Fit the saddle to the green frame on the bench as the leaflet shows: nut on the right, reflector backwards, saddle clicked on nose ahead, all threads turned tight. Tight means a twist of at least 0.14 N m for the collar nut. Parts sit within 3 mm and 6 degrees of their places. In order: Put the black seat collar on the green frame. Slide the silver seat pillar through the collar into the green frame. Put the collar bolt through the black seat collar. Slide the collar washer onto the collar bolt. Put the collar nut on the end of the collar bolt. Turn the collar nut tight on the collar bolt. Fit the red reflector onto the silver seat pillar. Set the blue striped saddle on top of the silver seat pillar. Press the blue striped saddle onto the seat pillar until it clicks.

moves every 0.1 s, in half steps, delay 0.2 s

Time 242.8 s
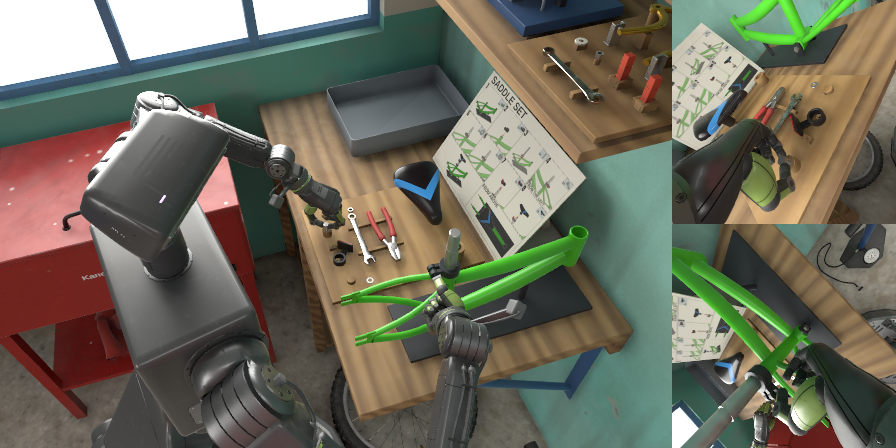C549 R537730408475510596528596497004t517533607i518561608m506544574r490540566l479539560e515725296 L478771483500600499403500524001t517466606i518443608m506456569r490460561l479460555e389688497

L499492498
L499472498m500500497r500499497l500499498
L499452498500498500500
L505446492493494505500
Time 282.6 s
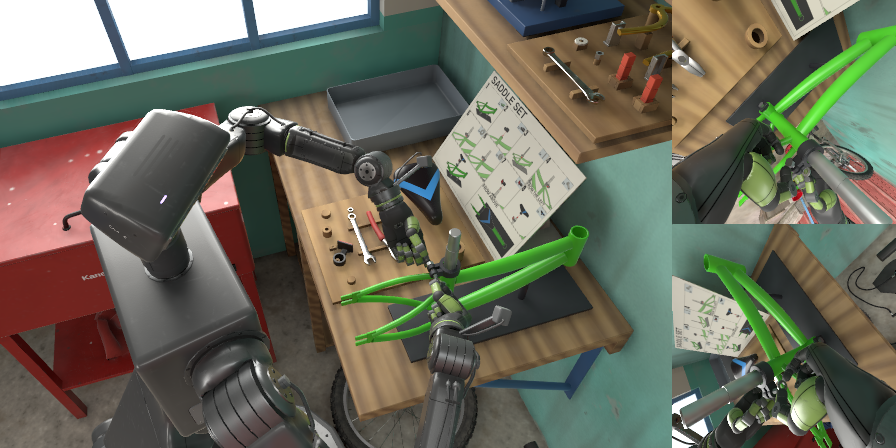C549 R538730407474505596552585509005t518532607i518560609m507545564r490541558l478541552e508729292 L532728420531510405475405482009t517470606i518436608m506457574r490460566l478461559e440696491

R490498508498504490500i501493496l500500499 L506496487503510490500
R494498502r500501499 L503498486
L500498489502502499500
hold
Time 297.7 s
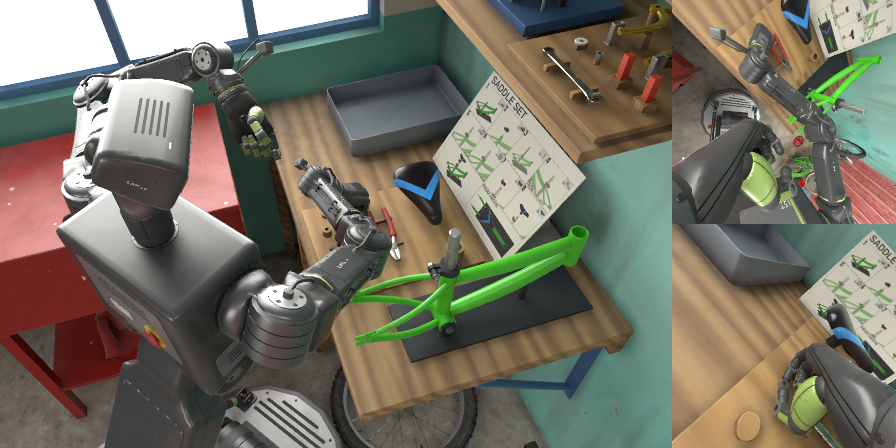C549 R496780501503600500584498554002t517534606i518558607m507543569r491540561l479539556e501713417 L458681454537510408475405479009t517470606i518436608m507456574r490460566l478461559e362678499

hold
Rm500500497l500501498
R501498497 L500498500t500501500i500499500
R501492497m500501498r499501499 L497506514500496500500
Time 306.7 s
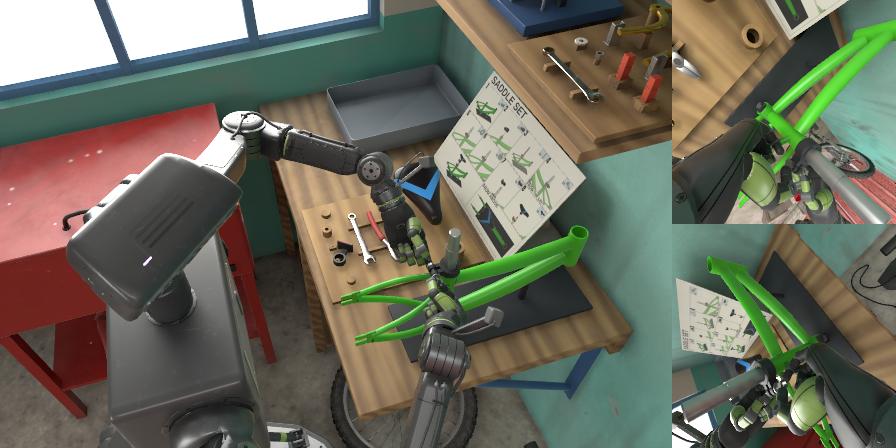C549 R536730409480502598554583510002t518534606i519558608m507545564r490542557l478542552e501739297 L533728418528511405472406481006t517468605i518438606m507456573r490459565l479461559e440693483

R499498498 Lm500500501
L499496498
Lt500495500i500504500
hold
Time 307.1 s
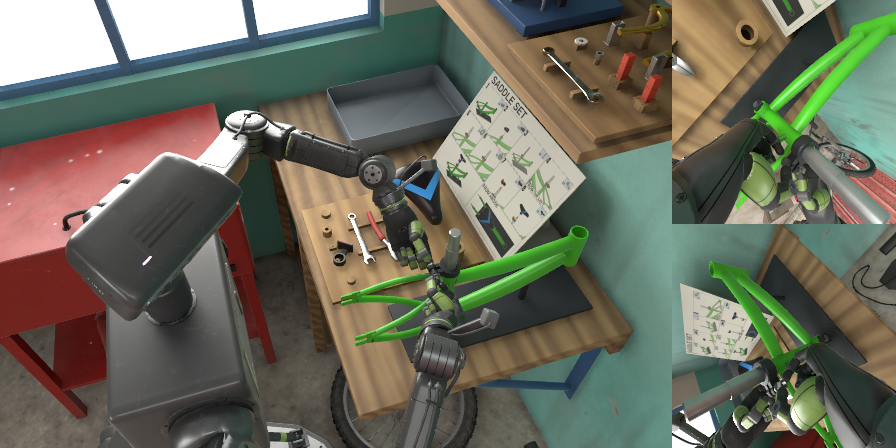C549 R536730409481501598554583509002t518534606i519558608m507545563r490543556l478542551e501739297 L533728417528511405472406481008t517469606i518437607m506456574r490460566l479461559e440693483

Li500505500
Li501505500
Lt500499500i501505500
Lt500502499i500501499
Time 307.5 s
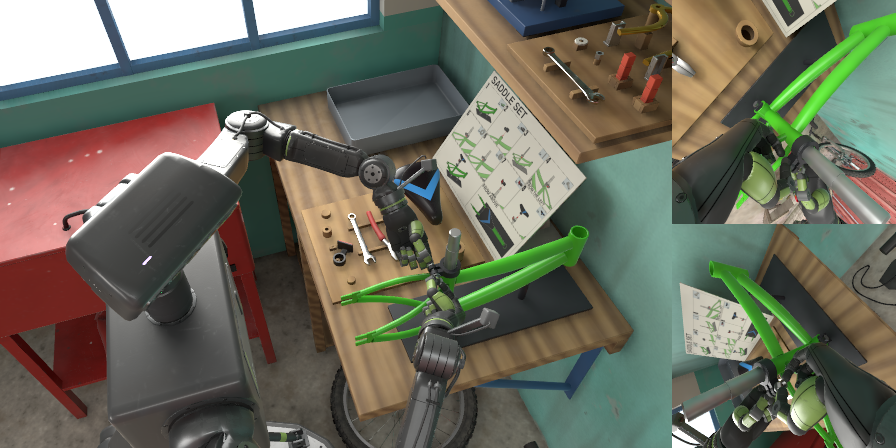C549 R536730410481501598554583509002t518534606i519558608m507545563r490543556l478542551e501739298 L533728417528511405472406481002t517465607i518440608m506456574r490460566l479461559e440693483

Lt500499498i500502498m500500498r500500498l500499498
Lt500497497i500502497m500500497r500500497l500500497
Lt501496498i501504498m500500497
Lm500500497r500500497l501500497
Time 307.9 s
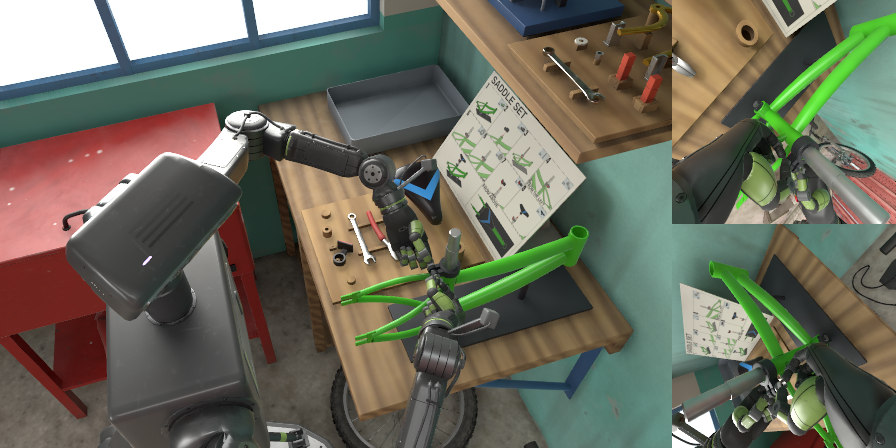C549 R536730410481501598554583509002t518534606i519558607m507545563r490543556l478542551e501739298 L533728417528511405472406481002t517466606i518442607m506456573r490460565l479461558e440693483

Lm500500497r500500497
Lm500500497l501499498
Li500505498m500500497r500500497l500500498
L497498499
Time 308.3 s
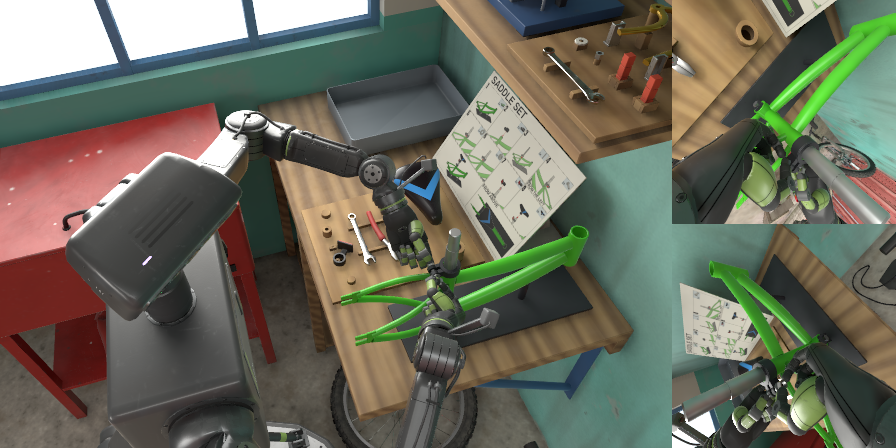C549 R536730410481501598554583509002t518534606i519558607m507545563r490543556l478542551e501739298 L533728417528511405472406481002t518466606i519442607m506456569r490460561l479461555e440693483

Lm500500497r500499497l500500498
hold
Lt500496498m500500497r500499498l500499498
hold
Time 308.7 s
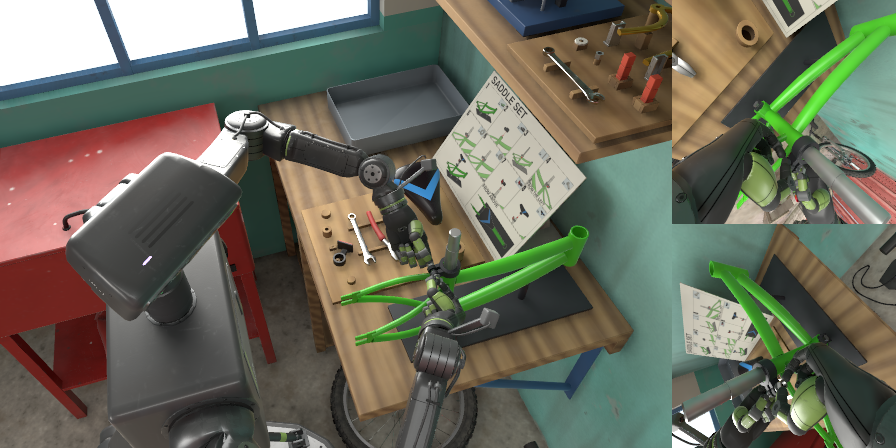C549 R536730410481501598554583509002t518534606i519558607m507545563r490543556l478542551e501739298 L533728417528511405472406481002t518466606i518442608m506456567r490460559l479460553e440693483

Lm500499498r499499499l500499499
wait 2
R497498499502498499500 Lr500499499l500499500
R496500500501496497500
R496500501
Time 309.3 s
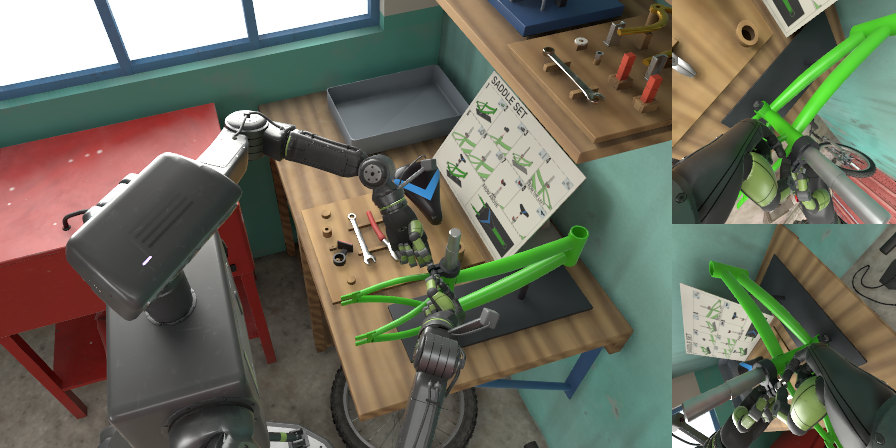C549 R536730410481501598554583510003t518534606i519558607m507545563r490543556l478542551e501739298 L533728417528511405472406481003t518466606i518442608m506455563r490458557l478459551e440693483

R497498503501500497500
R496498506
R494498507
R494498507
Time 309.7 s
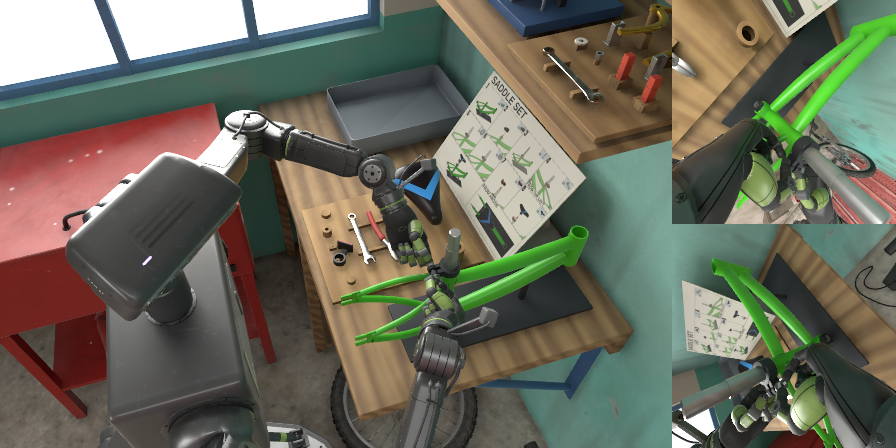C549 R536730410480501598556582511002t518534606i519557607m507545563r490543556l478542551e501739298 L533728417528511405472406481003t518466606i518442608m506455563r490458556l478458551e440692483

hold
hold
hold
R499496498497498508500e516490502
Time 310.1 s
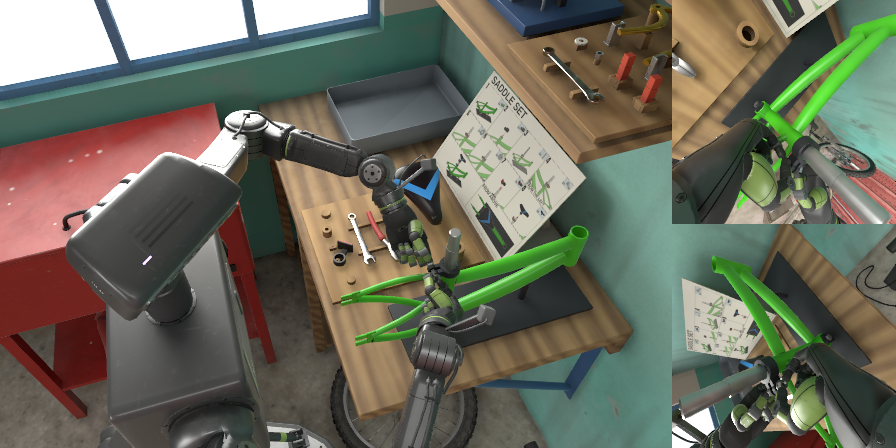C549 R536730411480501598556582511003t518534607i519557607m507545563r490543556l478542551e501739299 L533728417528511405472406481003t518466606i518442608m506455563r490458556l478458551e440692483

R499496498493498516500
R499496498491498521500t500505498m500500499l500500499
R497496499491498521500
R497496499493498520500
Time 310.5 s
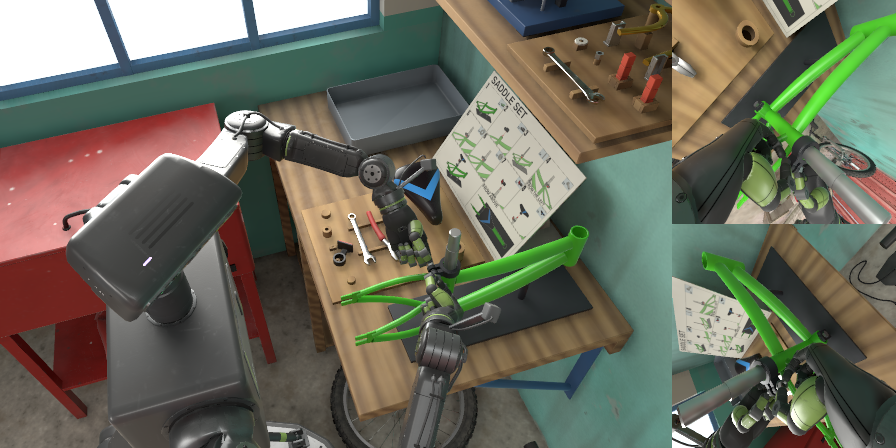C549 R536730411479503598549587508003t518534607i519557607m507545563r490543556l478542551e503738299 L533728417528511405472406481003t518466606i518442608m506455563r490458556l478458551e440693483

R499496498492498518500
R499496498492498518500 Lt499496499i501505497
R499496498493498520500
R499496498491498521500
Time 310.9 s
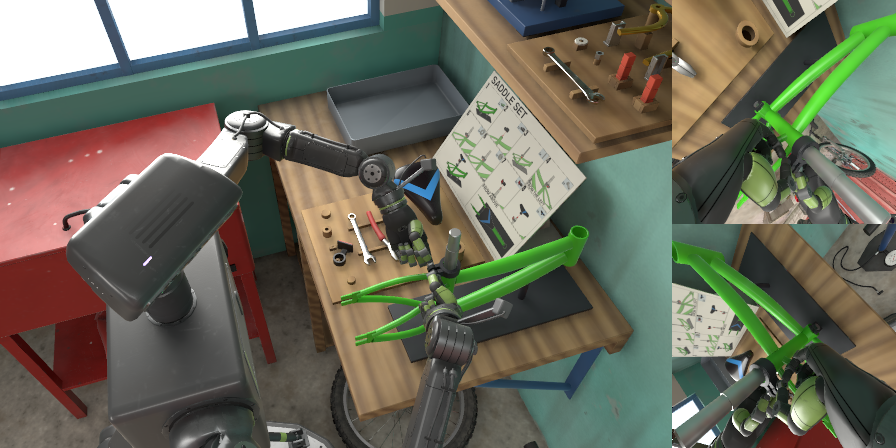C549 R536730411477505597535593503002t518534606i519558607m507545562r490543556l478542551e506735302 L533728417528511405472406481003t518466606i518442608m506455563r490458556l478458551e440693483

R499496498491498521500
R497496499491498521500
R497496499492498518500
R499496498495498510500
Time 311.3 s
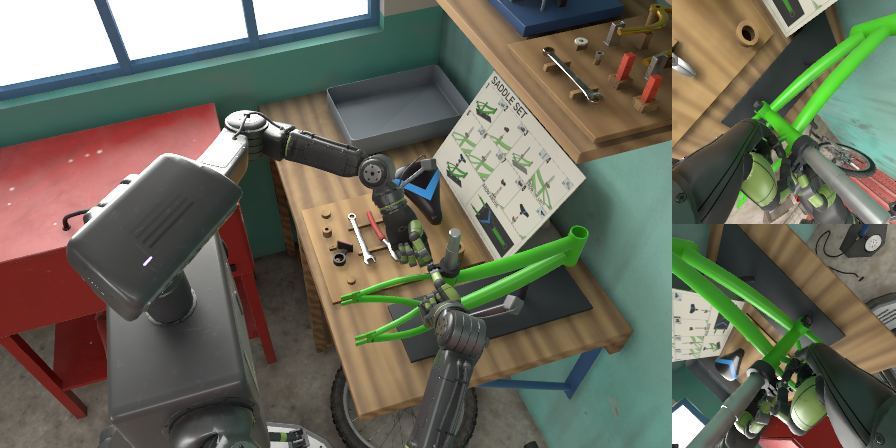C549 R535730411475508596518598497002t518534606i519558607m507545562r490543556l478542551e509732305 L533728417528511405472406481003t517466606i518442608m506455563r490458556l478458551e440693483

hold
hold
R499496498495502498500t501504499i500496499
R499496498492502495500t500501500i500499500
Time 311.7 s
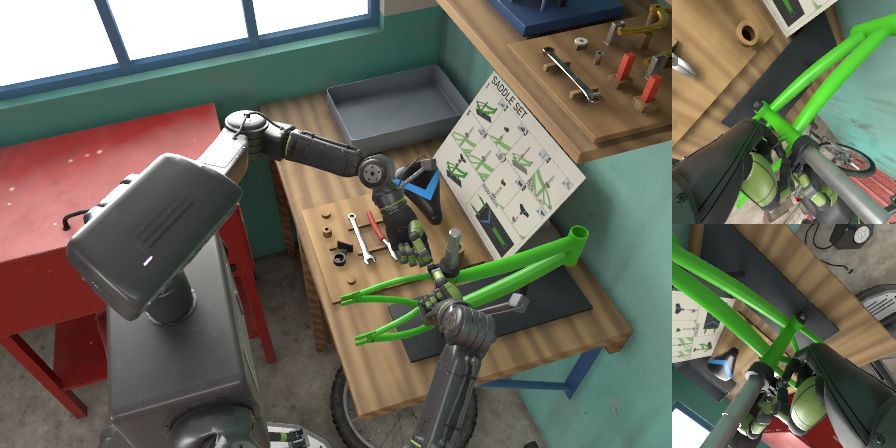C549 R536730411473509596513599495002t518534606i519558607m507545562r490543556l478542551e510731307 L533728417528511405472406481003t517466606i518442608m506455563r490458556l478458551e440693483

R497496499492500497500t500499500i500501500
R497498497498500494500t500496500i500503499
R499500496511500463500
R500502496521500427500
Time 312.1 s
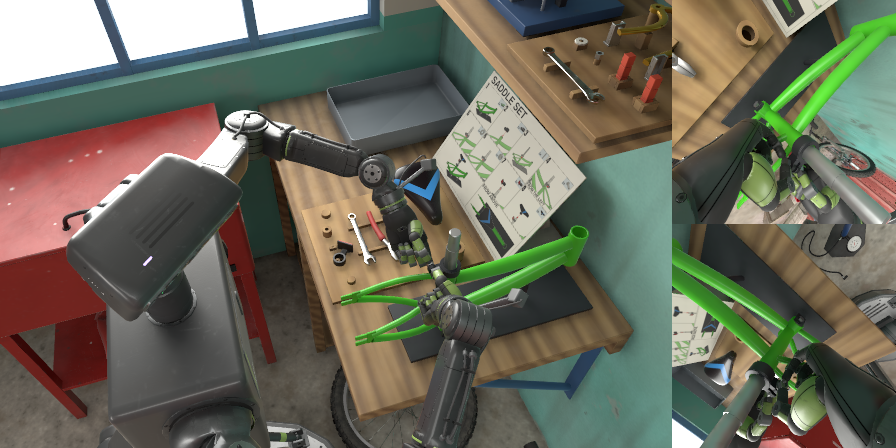C549 R536729411474514596517598490005t518533606i519560608m507545562r490543556l478542551e512730307 L533728417528511405472406481003t517466606i518442608m506455563r490458556l478458551e440693483

R499500496526500413500t500501500i500501500m500500501e465534449
R499498498527500410500t500501500i500501501m500499505r500500503l500499501
R501500497527500410500
R499500498526500417500t500505500i500496501m499499511r500497509l501498509
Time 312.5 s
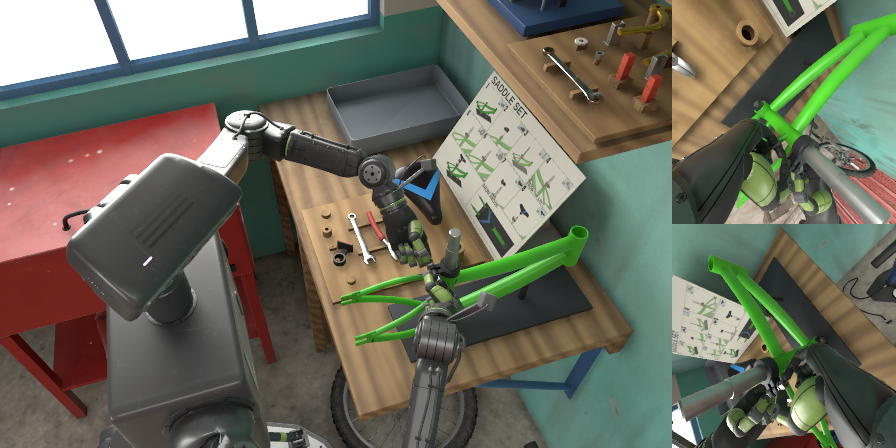C549 R536730411480512597563577504007t518531606i519561607m507545563r490543556l478542551e507735300 L533728417528511405472406481003t517466607i518443608m506455563r490458556l478458551e440693483

R497500499515500449500i500495500r500497508l501498508
Ri500495500
Rt500499499i500498499
R499498498500502506500t500502498i500496498m500500499r500500499
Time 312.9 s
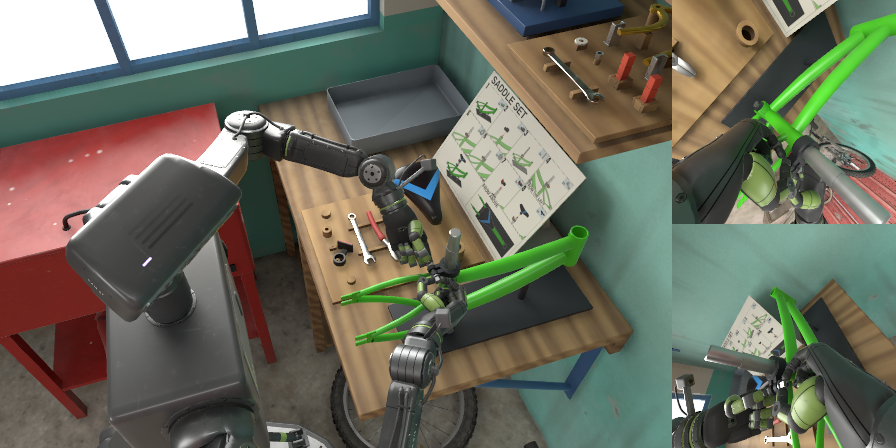C549 R536730412483507598592538513003t517534607i519559609m506544574r490540566l479539559e497742294 L533728417528511405472406481003t517466607i518443607m506455563r490458556l478458551e440693483

R499498498490502545500t501505496i501495496m500500497r500500497l501500497e530480512
R499496496476500587500t501506497i501494497
R499496496469500602500t501507497i501494497m500500497r500500497
R497496497467500607500m500500497r500500497l501500497
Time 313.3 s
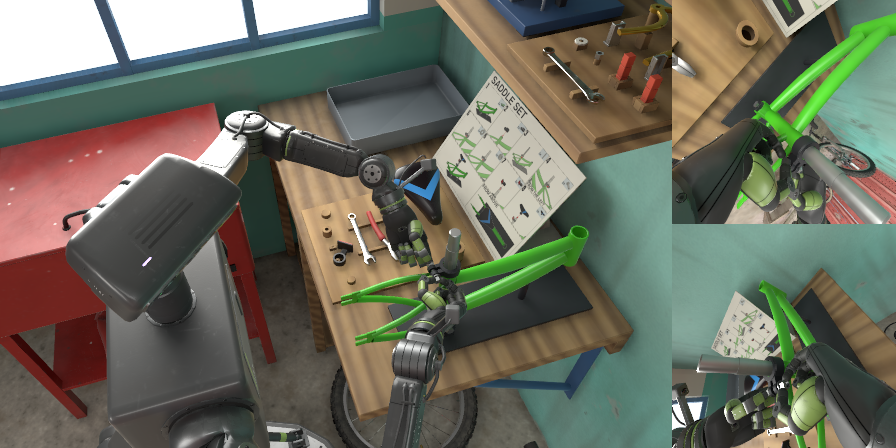C549 R536730411482509598574566507003t517533606i519559608m506544572r490540564l479539557e503738296 L533728417528511405472406481003t517466607i518443608m506455563r490458556l478458551e440693483

R497496497467500609500m500500497r500500497
R499496496467498609500m500500497r500500497e542450563 Lt500497498i501504498r500499500
R499494496467498609500m500500497r500500497l500500498 Lt500498499i501503499m500500501r500500501
R497494497467498607500e540438553 Lt500499499m500501503r500501502l501501502
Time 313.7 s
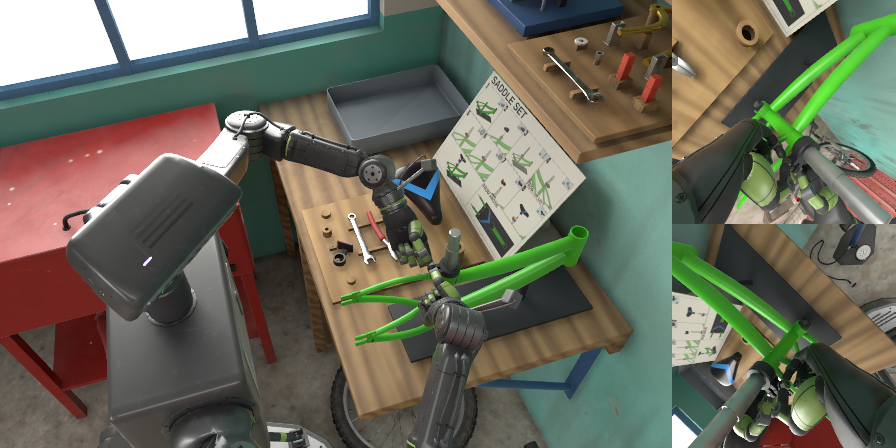C549 R536730411475513596513599490003t517533606i518558608m506544569r490540561l480539554e510731306 L533728417528511405472406481002t517466607i518442608m506455563r490458556l478458551e440693483

R496496500469498607500m500500497r500501498l500501498e547424538 L499496498m500501504r500501503
R497496497470500600500t501505498i501496498e542424531 Li500503498l501501503
R500496496483500560500t500502499i500498499m500500501r500500501l500500501e525450520
Rt500499500i500501500
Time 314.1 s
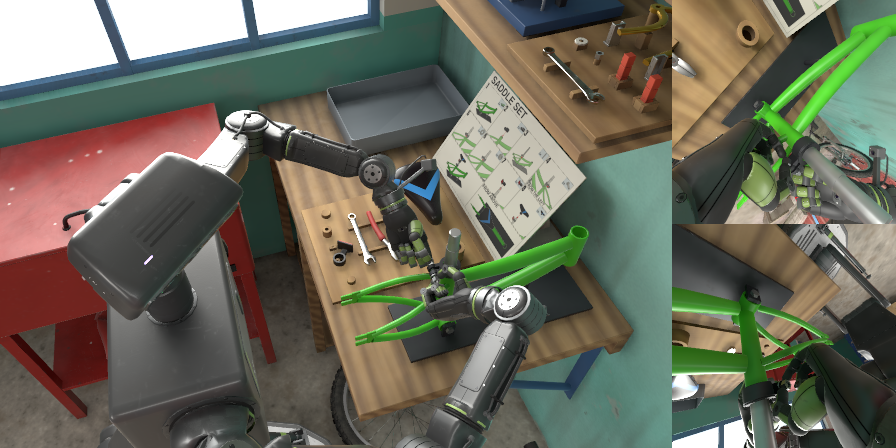C549 R535729411464510593433566467003t517533607i518558608m506544565r491540558l479540552e521714318 L533729417528511405472406481002t517466606i519442608m506456567r490458559l479459553e440693483

R497498497499500503500t500497500i499503500e506488500
R497498497502500493500e507488491
R499498496513500456500i500502500
R498500494525500415500t501500500
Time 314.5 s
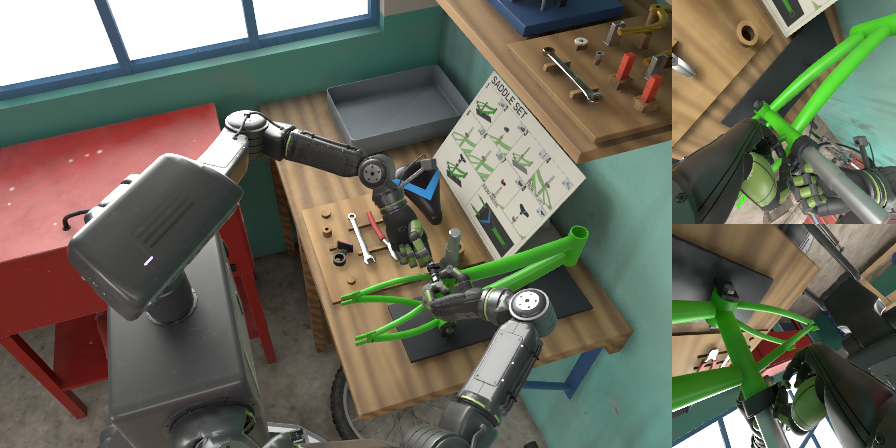C549 R535728411463509593427560465006t516531607i518560608m506544567r491540559l479539554e523711318 L533728417528511405472406481002t517466606i518442608m506456567r490458560l479459554e440693483

R497502493530500396500t500501500
R498500494531500393500i500501500m500500503r500500502l500500502e490526431
R497500497531500393500t501501500m500500505r499500503
R497500499531500393500m500500505r499500504
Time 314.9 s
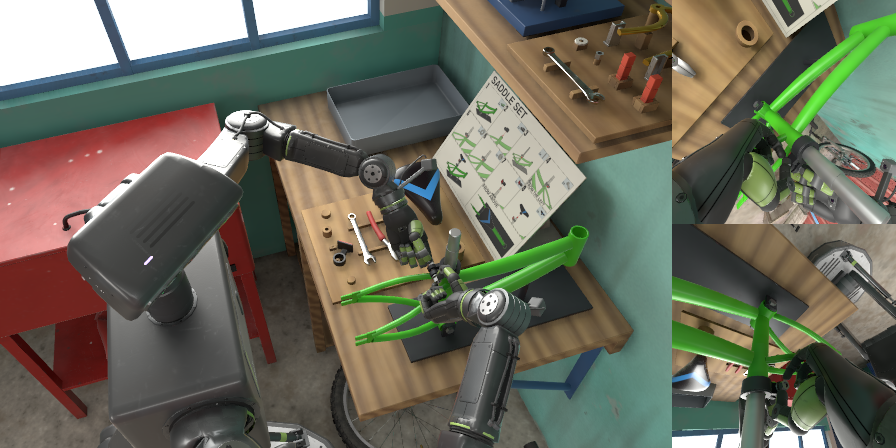C549 R536730411471514595488598482007t517531607i518562608m506544568r491540560l479539554e523715302 L533728417528511405472406481002t517466606i518442608m506456567r490458560l479459554e440693483

R499500498532500395500m500500504r500501503l500500502
R499498498531498398500r500501503
R500498500531500398500r500500502l500500502
R502500499530502400500t500504500i500496500m500500501r500500502l500500503
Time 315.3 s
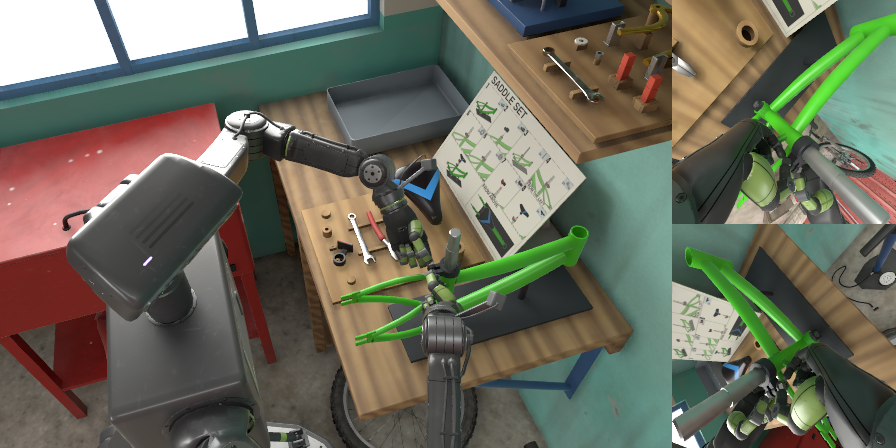C549 R536730411480512597563578504007t518531607i518563608m506544573r490540564l478539557e517723291 L533728417528511405472406481002t517466606i518442608m506456567r490458560l479459554e440693483

R501500497520502434500t500505500i500494500
R501500497508502476500
Rt500499499i500498498
Rt500502498i501496497m500500499r500500499l501500499
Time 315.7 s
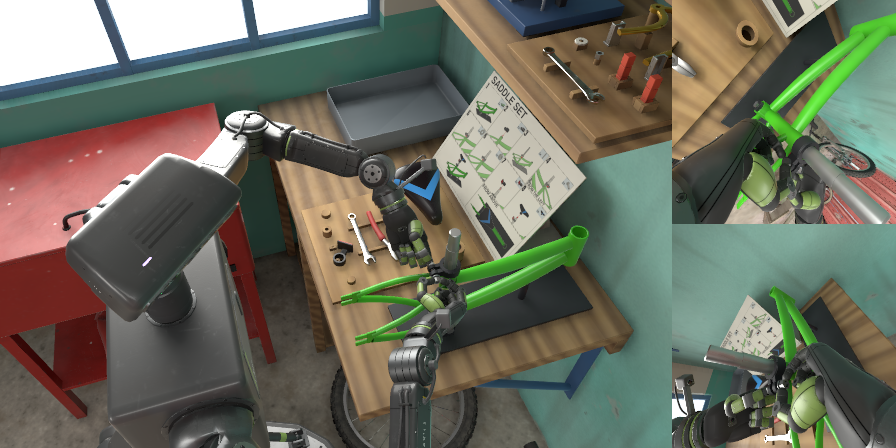C549 R536730411484507598592538513003t518534607i518560609m506543574r490540566l478539559e507733288 L533728417528511405472406481002t517466606i518442608m506456567r490458560l479459554e440693483

R499498498490500534500t500505496i501494496m500500497r500500497l501500497
R499498498478500575500t501506497
R497498497471500597500t501506497i501494497m500500497r500500497
R497498497469500602500m500500497r500500497l501500498
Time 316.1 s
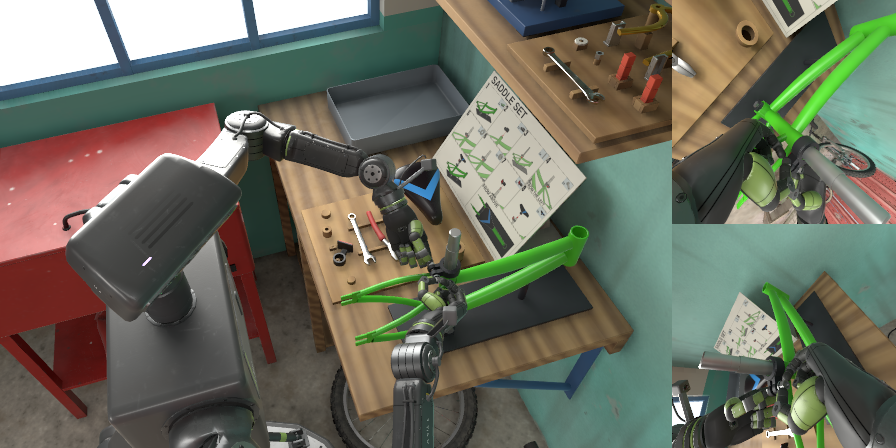C549 R537730411482509598578562508002t517534606i518559607m506543571r490540563l479539557e512728290 L533728417528511405472406481002t517466606i518442608m506456567r490458560l479459554e440693483

R497494497468500605500t501506498i501495498m500500497l501501498
R499494496469500607500m500500497r500500497l500501498
R499494496469500607500m500500497r500500497l500500498
R499494498469500607500
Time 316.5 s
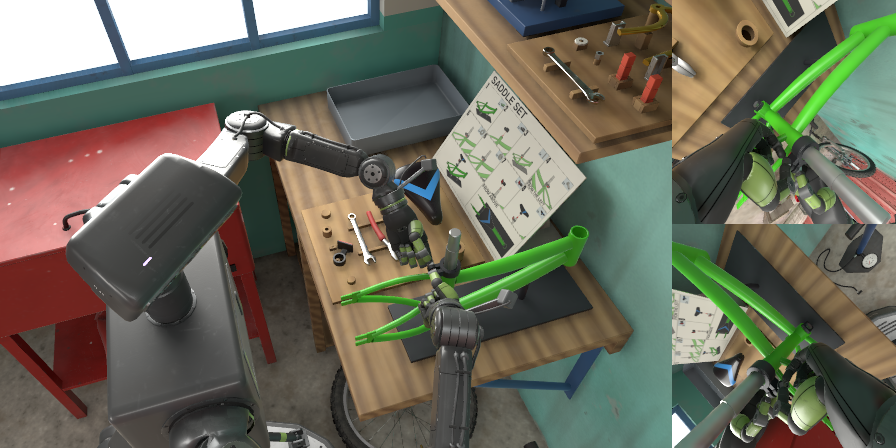C549 R536730411476514596521597491001t517535606i518558607m506543568r491540561l479540555e519720296 L533728417528511405472406481002t517466606i518442608m506456567r490458560l479459554e440693483

R501494497469498607500m500500497r500501497l500501498
R499494498469498607500
R499494498477500580500
R499496498492500535500m500501498r499501499l500501499
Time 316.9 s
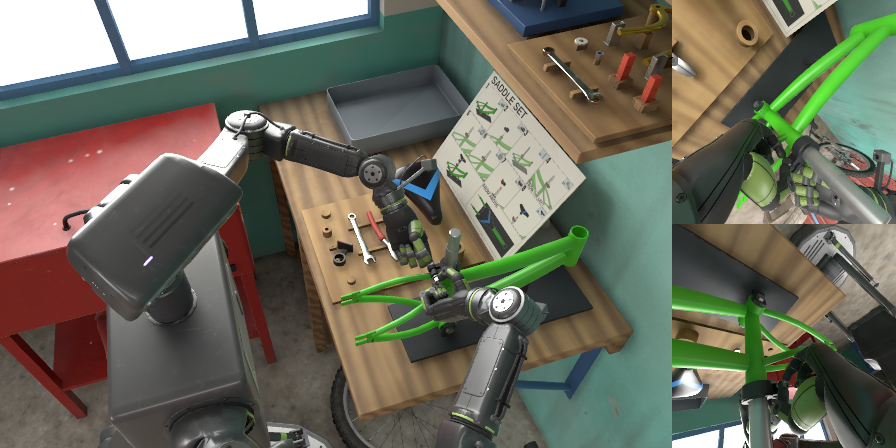C549 R536729411465511593445578470001t517535606i519558608m506544565r491540558l479540553e523714311 L533728417528511405472406481002t517466606i518442608m506456567r490458560l479459554e440693483

R499498496498500507500
hold
R499498496m500501500r500501499
Rt500502499i500498499r500501500
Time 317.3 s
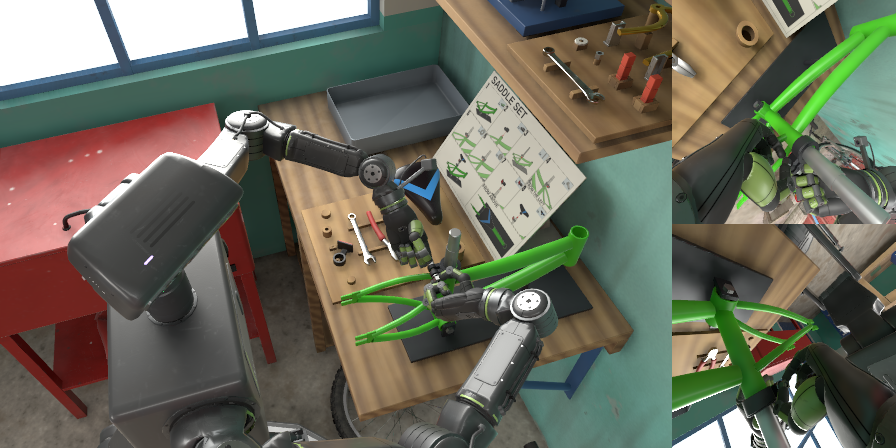C549 R535728411463508592427559465001t517535606i519558608m506544563r490542556l478542552e522712319 L533728417528511405472406481002t517466606i518442608m506456567r490458560l479459554e440693483

R499498498501500497500t500499500i500501500m500499500r500499500
Rt500497500i500502500m500499500r500499500
Rt500497501i500503500
R499498496509500473500t500498500
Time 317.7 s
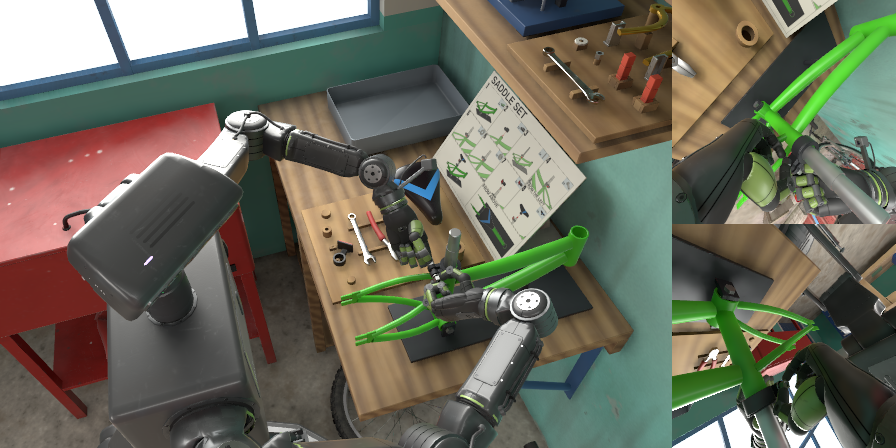C549 R536728411463509592428560465003t517534606i518560608m506544563r490541556l478542551e522712319 L533728417528511405472406481002t517466606i518442608m506456567r490458560l479459554e440693483

R500500494520500430500e507508441 Lt501498499m500500501r500500501
R497502493528500401500
R495500493532500395500
R497500497533500393500i500501500m500500503r500499502l500499502
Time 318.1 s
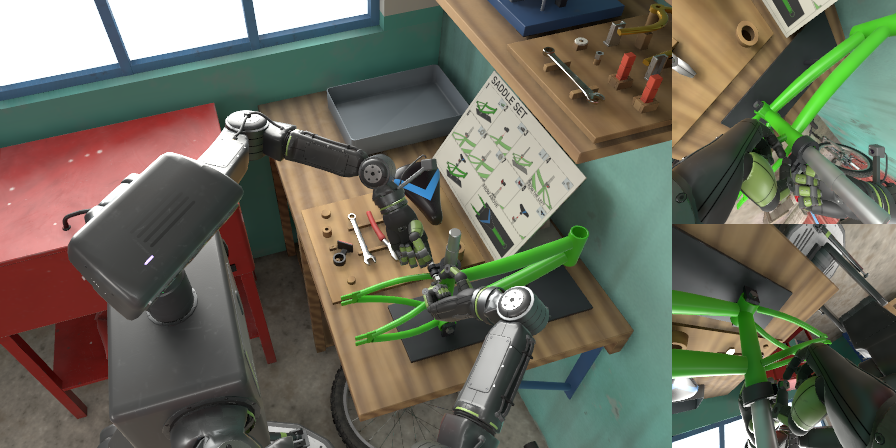C549 R536729411466512593453584472006t517532606i518562608m506544563r490541556l478542551e523713313 L533728417528511405472406481002t517466606i518442608m506456567r490458560l479459554e440693483

R497500499531500393500m500499504l500498502
R499500498530500396500m500500506r500499505l501498503
R499498498531500398500m500500506l501498503
R500498500533500397500m500500505e443566469
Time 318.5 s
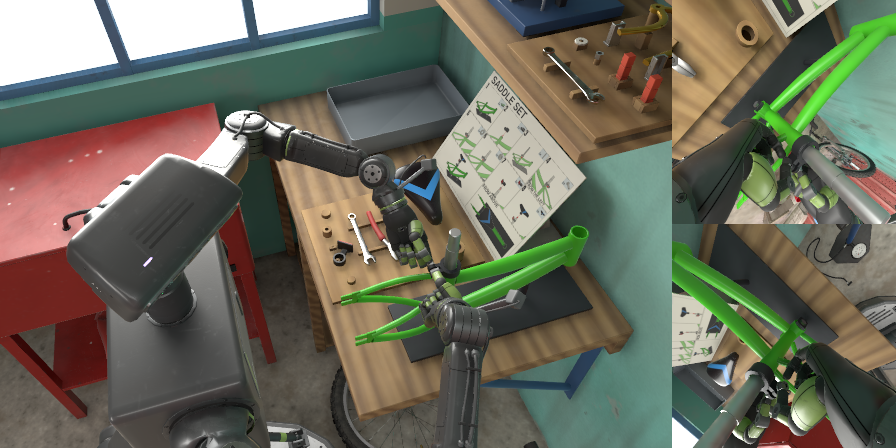C549 R536730411476514596531595494006t517532606i518563608m506544566r490540558l478540553e521718297 L533728417528511405472406481002t517466606i518443608m506456568r490458560l479459555e440693483

R502498499532502395500m500500504r500500502l500500502
R501500497524502418500t500504501i500495500m500500504r500501505l500500504
R499502498511502461500
Ri500495500
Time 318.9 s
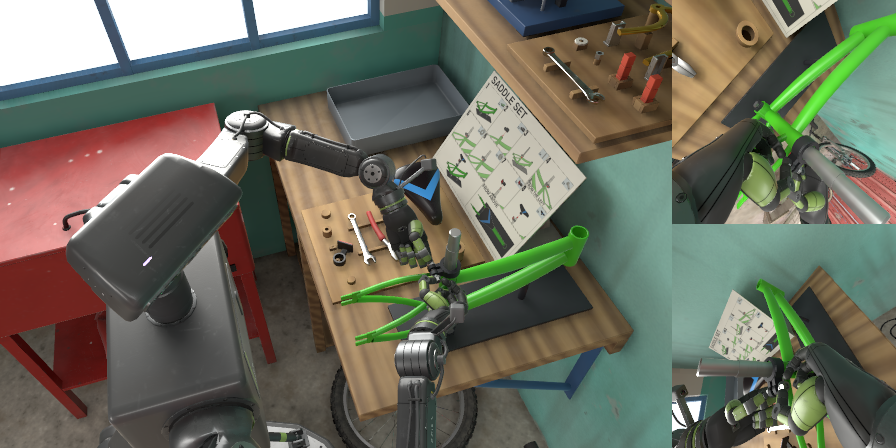C549 R537730411483507598590542512005t517532606i518562608m506543573r490540563l479539557e507733289 L533728417528511405472406481002t517466606i518443607m506456568r490458560l479459555e440693483

R501498497502502499500t501498499i500499499r500500501
R499498498494502524500t501501498i501497498m500500499r500500499l500500499
R499498498481500567500t501504497i501495497m500500497r500500497l501500497
R499498498471500597500t501506497i501495497
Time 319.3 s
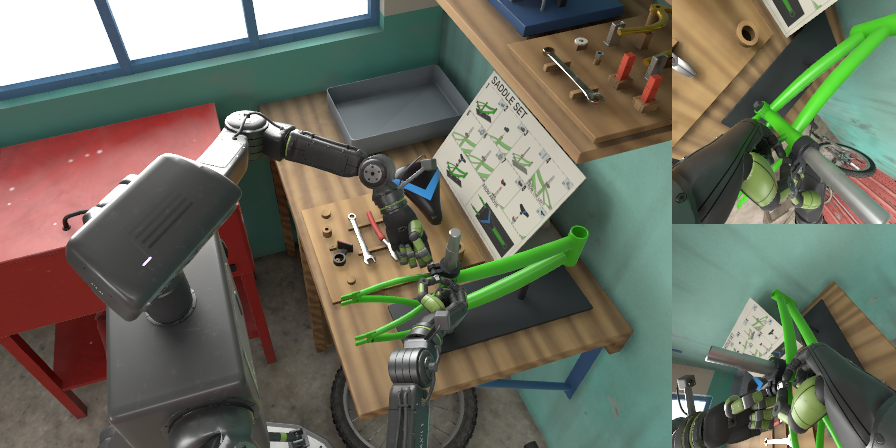C549 R537730411484507599589544511003t517533606i518559608m506543574r490540566l479539559e506734289 L533728417528511405472406481002t517466606i518443608m506456568r490458560l479459555e440693483

R499496496467500607500m500500497r500500497l501501497e561434536
R497496497467498607500t501506498i501494498m500500497r500500497l501501497
R499496496467498609500m500500497
R499494498469500609500m500500497r500500497l500500498
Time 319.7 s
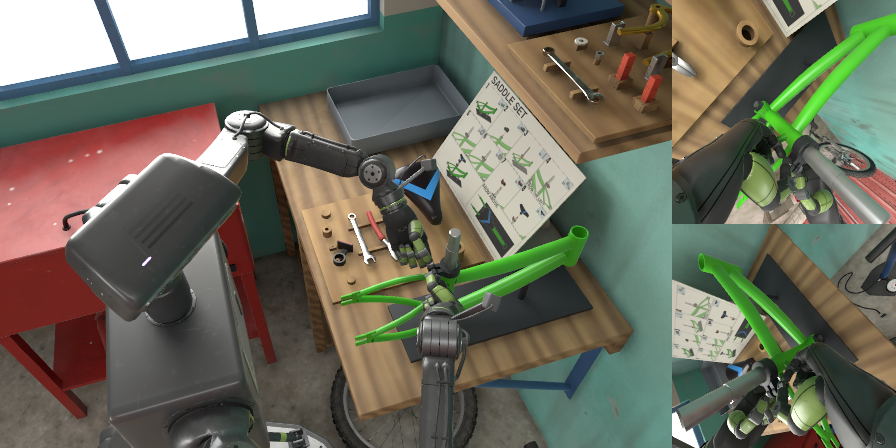C549 R536730411477513596534594495002t518534606i518558608m506544570r490540562l479540556e518722296 L533728417528511405472406481002t518466606i518442608m506456568r490458560l479459555e440693483

R499494498469500609500
R499494498469498607500m500500497r500500497l500500498
R499494498469498607500e509466578
R499494498476500582500t500503498i500497498m500500499r500500499e509466557
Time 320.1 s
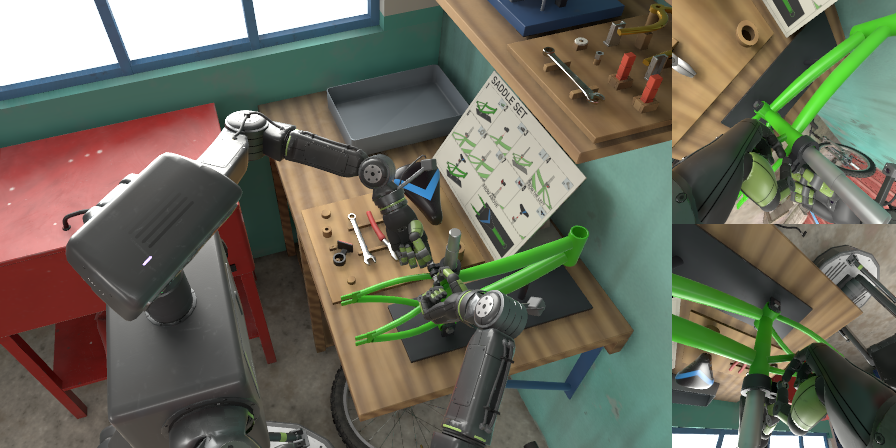C549 R536729411467512594455585473002t517534606i519558608m506544567r491540559l479540553e522715311 L533728417528511405472406481002t518466606i518442608m506456568r490458560l479459555e440693483

R499496498489500539500t500500499i500499500m500500502r500500501l500500501
Rt500498500i500502500m500500502
R499496496500500500500t500496500i500503500
R499498496506500476500t500496501
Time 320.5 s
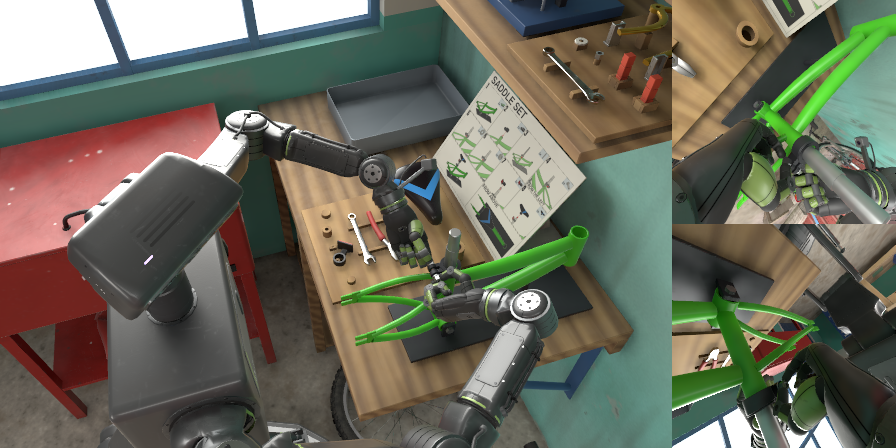C549 R536728411463508593427560466002t517534606i518558609m506543567r491540559l479540553e523711318 L533728417528511405472406481002t518466606i518442608m506456568r490458560l479459555e440693483

R499500496519500433500t500499500
R498502494529500403500i500501500
R497500493531500393500
R498500494531500393500i500502499m500500502r500500502l500500502e493516426
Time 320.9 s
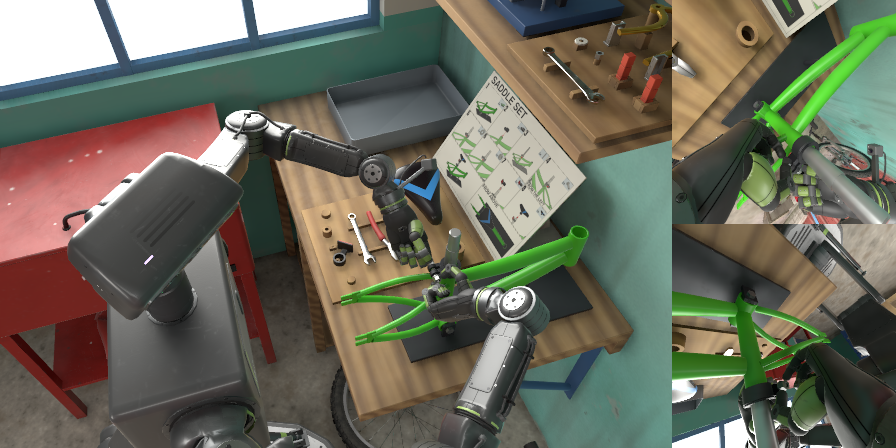C549 R536729411467513594460588474007t517531606i518561609m506544568r491540559l479540553e523714309 L533728417528511405472406481002t517466606i518442608m506456568r490458560l479459555e440693483

R497500499531500393500m500500504r500500503
R497500499531500393500m500500505r500500504
R499498498531500398500m500500504r500500504l500500502
R500498500531500398500e447568469
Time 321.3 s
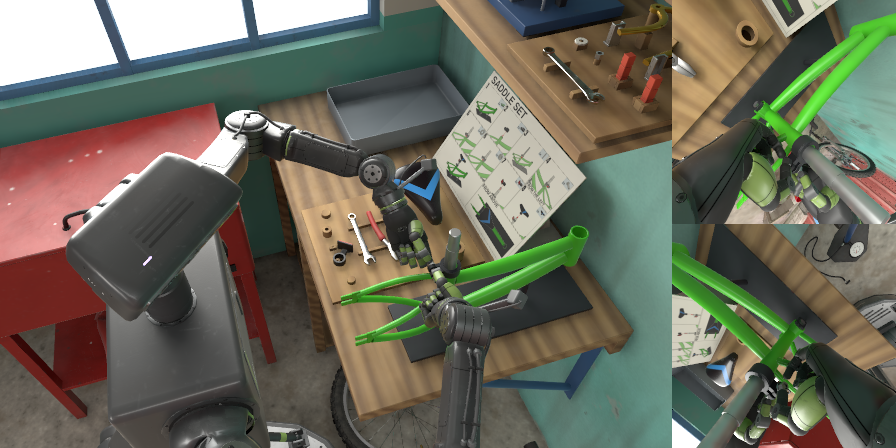C549 R537730410478513597539592496007t517531606i518563608m506543571r491540562l479540555e520719294 L533728417528511405472406481002t518466606i518443608m506456568r490458560l479459555e440692483

R502500499532500395500m500500502l500500502
R499500498525502415500t500505500i500495500r499500502l500499503
R499500496513502456500
Ri500495500
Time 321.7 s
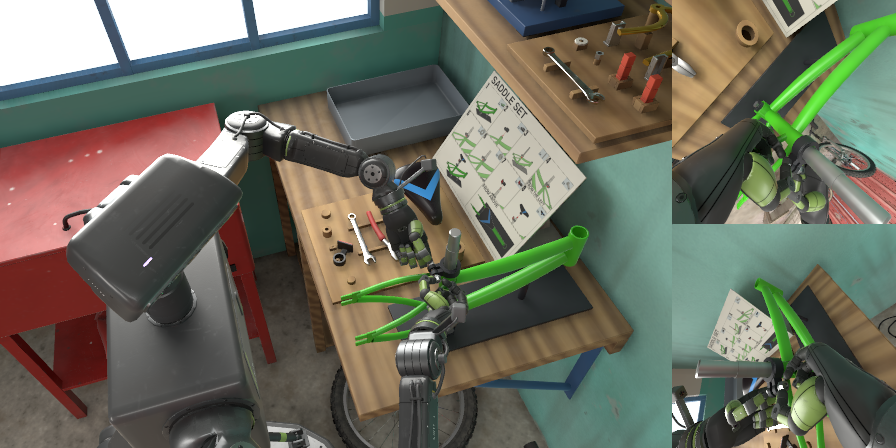C549 R537730411483508598587547511007t517531606i518563608m506543574r491540565l478540557e511729289 L533728417528511405472406481002t518466606i518443608m506456568r490458560l479459555e440693483

Rt500499500i500499500
R502498499495502521500t501499499i501498499m500500499r500500499
R502498499483502562500t501502498i501496498m500500497r500500497l501501498
R499498498472500594500t501505498i501495497l501501497
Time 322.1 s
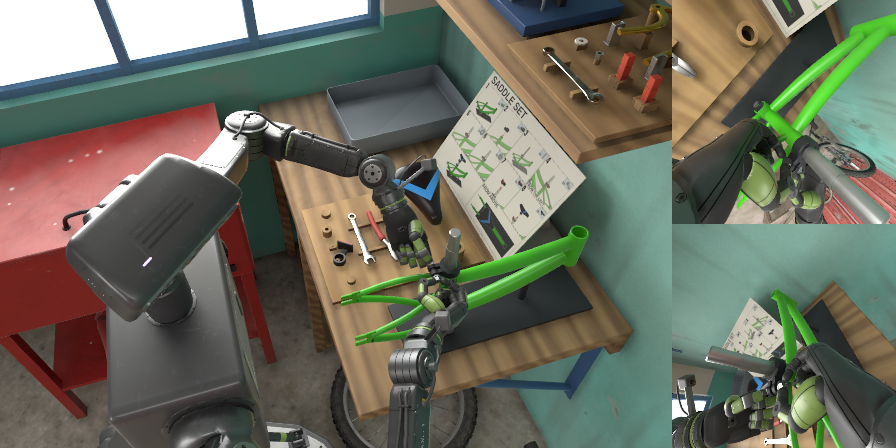C549 R537730411484507599590543511003t517533606i518559608m507543574r490540566l478539559e507733289 L533728417528511405472406481002t518466606i518443608m506456568r490458560l479459555e440693483

R497498497469498607500t501505498m500500497r500500497
R497496497467498609500t501506498i501494498m500500497r500500497l501501498
R497496499467498607500m500500497r500500497l501501498
R499494498467498607500m500500497r500500497l500500498
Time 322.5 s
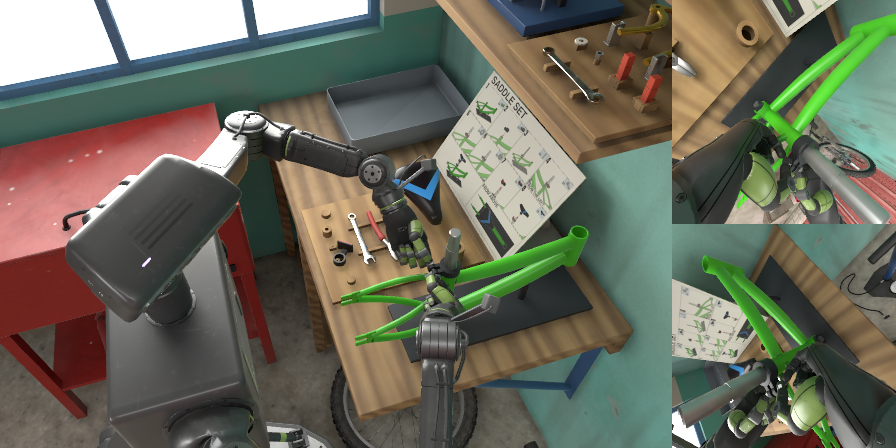C549 R536730411478512597535593496002t518533606i519558608m507543570r490540563l479540556e518722296 L533728417528511405472406481002t518466606i518443608m506456568r490458560l479459555e440693483

R499494498467498609500i501494497m500500497r500500497l500500498
R500494500469500609500
R500494500467500609500m500500497r500501497l500501498
R499494498475500589500e506468566
